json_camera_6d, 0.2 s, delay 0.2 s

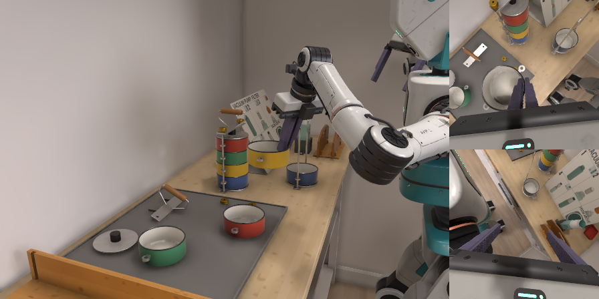R 590 -238 1325, -37 90 23, -46 -40 80, 128. L 162 -5 1010, -17 77 61, 89 -15 44, 6. Base. Camera 1376, -2 -95 -30
{"right": {"position": [0.590, -0.238, 1.325], "rotation": [-0.807, -0.191, -0.559, -0.458, -0.397, 0.795], "gripper": 0.128}, "left": {"position": [0.162, -0.005, 1.010], "rotation": [-0.429, -0.619, 0.658, 0.886, -0.147, 0.439], "gripper": 0.006}, "base": [0.000, 0.000, 0.000]}

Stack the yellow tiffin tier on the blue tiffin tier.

{"right": {"position": [0.591, -0.238, 1.325], "rotation": [-0.806, -0.192, -0.560, -0.458, -0.397, 0.795], "gripper": 0.128}, "left": {"position": [0.222, -0.055, 1.075], "rotation": [-0.422, -0.625, 0.656, 0.890, -0.148, 0.431], "gripper": 0.000}, "base": [0.000, 0.000, 0.000]}
